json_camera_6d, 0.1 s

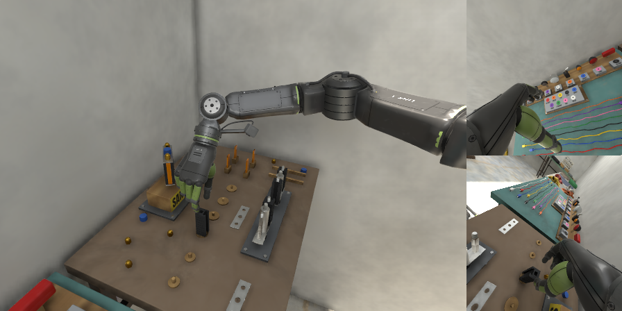R -76 110 649, -3 85 52, -37 47 -80, 21, tips 15 21 124, 15 72 126, 6 43 74, -10 40 66, -22 39 59. L -141 223 -57, -3 85 52, 99 10 -11, 96, tips 15 12 123, 21 -106 124, 4 -106 125, -13 -107 122, -28 -104 102. Base. Camera 547, 3 -85 -52
{"right": {"position": [-0.076, 0.110, 0.649], "rotation": [0.928, 0.219, -0.302, -0.371, 0.472, -0.800], "gripper": 0.021, "thumb": [0.015, 0.021, 0.124], "index": [0.015, 0.072, 0.126], "middle": [0.006, 0.043, 0.074], "ring": [-0.010, 0.040, 0.066], "little": [-0.022, 0.039, 0.059]}, "left": {"position": [-0.141, 0.223, -0.057], "rotation": [0.142, -0.512, 0.847, 0.989, 0.100, -0.106], "gripper": 0.096, "thumb": [0.015, 0.012, 0.123], "index": [0.021, -0.106, 0.124], "middle": [0.004, -0.106, 0.125], "ring": [-0.013, -0.107, 0.122], "little": [-0.028, -0.104, 0.102]}, "base": [0.000, 0.000, 0.000]}

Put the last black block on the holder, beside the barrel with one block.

{"right": {"position": [-0.079, 0.121, 0.656], "rotation": [0.932, 0.211, -0.293, -0.360, 0.474, -0.803], "gripper": 0.022, "thumb": [0.016, 0.022, 0.124], "index": [0.016, 0.072, 0.126], "middle": [0.006, 0.044, 0.073], "ring": [-0.010, 0.040, 0.066], "little": [-0.022, 0.040, 0.059]}, "left": {"position": [-0.141, 0.223, -0.057], "rotation": [0.142, -0.512, 0.847, 0.989, 0.100, -0.106], "gripper": 0.096, "thumb": [0.015, 0.012, 0.123], "index": [0.021, -0.106, 0.124], "middle": [0.004, -0.106, 0.125], "ring": [-0.013, -0.107, 0.122], "little": [-0.028, -0.104, 0.102]}, "base": [0.000, 0.000, 0.000]}
